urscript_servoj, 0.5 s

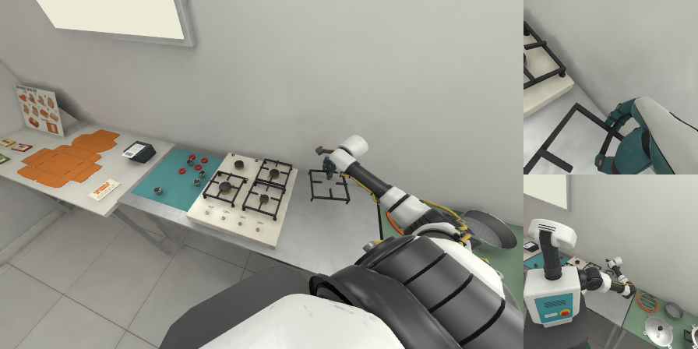R joints -5 57 98 39 -68 41, 407 -540 162, -14 7 -99, 85 -50 -15, 43, tips 16 18 124, 24 75 125, 6 75 125, -10 42 56, -22 42 51. Torso joints 460. Base. Head -26 49. Camera 61 -41 760, 59 -28 -75, -44 -90 0
servoj([-0.0788, 1.0034, 1.7050, 0.6755, -1.1824, 0.7106])
rq_move(142)
set_thumb([0.016, 0.018, 0.124])
set_index([0.024, 0.075, 0.125])
set_middle([0.006, 0.075, 0.125])
set_ring([-0.010, 0.042, 0.056])
set_little([-0.022, 0.042, 0.051])
set_torso([0.460])
set_base([0.000, 0.000, 0.0000])
set_head([-0.4506, 0.8511])

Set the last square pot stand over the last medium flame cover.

servoj([-0.0173, 0.9625, 1.7173, 0.6646, -1.2669, 0.6804])
rq_move(180)
set_thumb([0.018, 0.048, 0.116])
set_index([0.022, 0.061, 0.122])
set_middle([0.005, 0.060, 0.121])
set_ring([-0.010, 0.042, 0.057])
set_base([0.000, 0.000, 0.0001])
